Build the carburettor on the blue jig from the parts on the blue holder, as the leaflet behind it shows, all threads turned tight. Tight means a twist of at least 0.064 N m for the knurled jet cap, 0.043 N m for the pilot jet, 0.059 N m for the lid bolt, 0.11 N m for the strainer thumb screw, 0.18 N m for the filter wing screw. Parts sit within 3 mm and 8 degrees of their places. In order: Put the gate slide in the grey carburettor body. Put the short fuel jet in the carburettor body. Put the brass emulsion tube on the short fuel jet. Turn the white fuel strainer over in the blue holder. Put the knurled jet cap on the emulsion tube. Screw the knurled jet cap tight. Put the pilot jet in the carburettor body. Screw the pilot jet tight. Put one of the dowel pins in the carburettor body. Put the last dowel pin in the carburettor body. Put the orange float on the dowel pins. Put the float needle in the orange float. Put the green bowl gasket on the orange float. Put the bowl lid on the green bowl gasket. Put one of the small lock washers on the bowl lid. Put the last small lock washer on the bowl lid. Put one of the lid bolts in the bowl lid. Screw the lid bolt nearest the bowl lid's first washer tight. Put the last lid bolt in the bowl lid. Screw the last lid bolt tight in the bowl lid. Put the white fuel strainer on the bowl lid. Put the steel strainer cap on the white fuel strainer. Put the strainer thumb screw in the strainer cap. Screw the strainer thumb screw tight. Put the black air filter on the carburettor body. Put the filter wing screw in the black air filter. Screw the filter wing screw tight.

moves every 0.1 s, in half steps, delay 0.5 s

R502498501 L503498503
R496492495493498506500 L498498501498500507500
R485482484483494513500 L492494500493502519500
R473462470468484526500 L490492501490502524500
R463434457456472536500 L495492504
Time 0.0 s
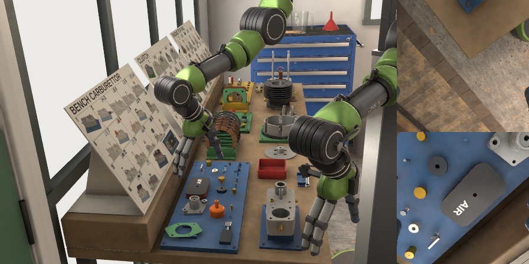C522 R495631523500600500421500439126t500425646i512574647m488574647e546544562 L563631435500600500579500561126t500575645i512426647m488426647e613544475

R466430460458470535500
R478448473470478525500
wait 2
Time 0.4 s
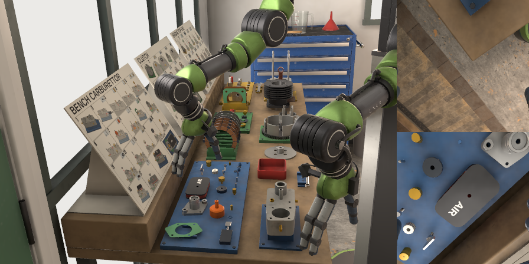C522 R493629521497600495422495438126t500425646i512574647m488574647e547546563 L561631435495600498579505561126t500575645i512426647m488426647e615546475

hold
hold
hold
hold
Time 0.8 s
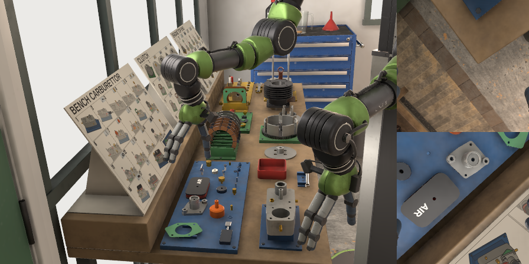C522 R488620515483595474434469431126t500425646i512574647m488574647e555554569 L561630435489599495579511560126t500575645i512426647m488426647e619551479

hold
R503496503
R503496503
hold
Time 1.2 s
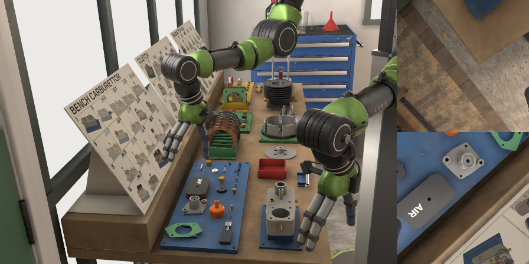C522 R488620514482594472435467431126t500425646i512574647m488574647e556555570 L560630435489599496579511560126t500575645i512426647m488426647e619551479

hold
hold
R496476493493494510500 L502494508497502511500
R487452483483486520500 L500490515495504524500
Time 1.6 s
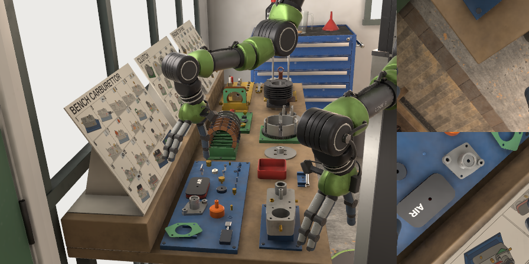C522 R488620514482594472435467431126t500425646i512574647m488574647e556555570 L561630435489599496579511560126t500575645i512426647m488426647e619551479

R477414471470472534500 L504484528493508540500
R474384466463460544500 L512476542494512552500
R481368470463446550500 L524466562495516556500
R493366477467438553500 L539458576500520556500
R510382491478430552500 L551452591503522555500
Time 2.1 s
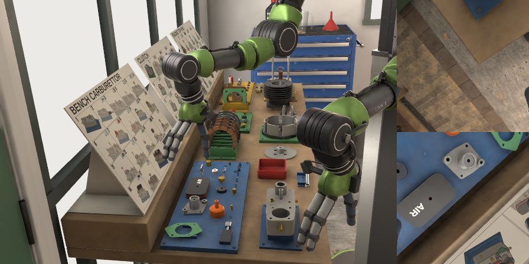C522 R488619514481594472436467431126t500425646i512574647m488574647e556555570 L560630435488599495579512560126t500575645i512426647m488426647e620551479

R524402505485426550500 L565450604509524554500
R540432522496422545500 L574448612513526551500
R550458536506422542500 L581448614516526549500
R558486548516420539500 L581450614518524547500
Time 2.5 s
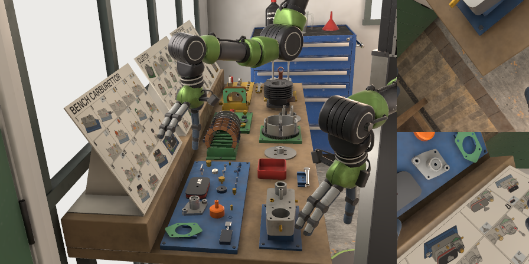C522 R484604509471583452458444429126t500425646i512574647m488574647e562560575 L561627440465594493577532555126t500575645i512426647m488426647e634562489

R560506558523420537500 L582452610521522544500
R559524566530420533500 L578456603521520544500
R555536574536422529500 L571460594523516543500
R548544580539422528500 L563464582523514543500
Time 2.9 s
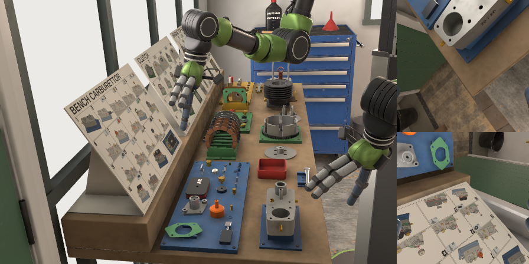C522 R486587508473569433503431428126t500425646i512574647m488574647e568564581 L569619455440580502571552548126t500575645i512426647m488426647e654570504

R543548583543424525500 L555466569522510541500
R534548588545424525500 L545470556520508542500
R524546591548426523500 L537472543521504544500
R514540592550426523500 L529476529519502544500
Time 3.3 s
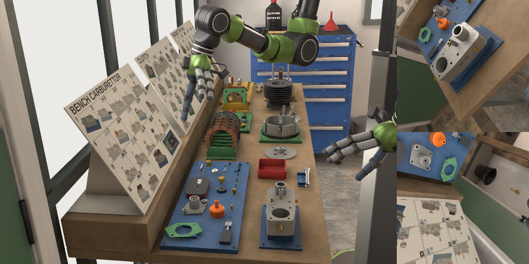C522 R495586516489572431547443432126t500425646i512574647m488574647e576568587 L581611473424563517562564545126t500575645i512426647m488426647e670571520

R501532591551428525500 L523480516520500546500
R491524590553430524500 L515484502518498547500
R479516585553432524500 L510488493515498546500
R475510572548442522500 L502494487514498540500
